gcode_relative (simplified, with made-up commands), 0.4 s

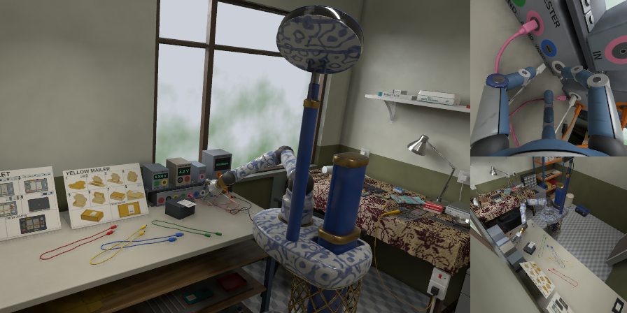R 724 31 55, 78 1 -62, 32 -87 38, 47, tips 0 -32 147, 28 16 146, -27 16 147. Base. Camera -876 1146 818, 75 -61 -26, -61 -79 9

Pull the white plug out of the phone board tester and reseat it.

G91 G1 X18.5 Y3.6 Z-12.0 A0.0 B0.5 C-2.9 S23.1
M100 (thumb) 0.0 12.8 0.1
M100 (index) -9.8 -5.4 0.0
M100 (middle) 10.5 -5.7 0.0
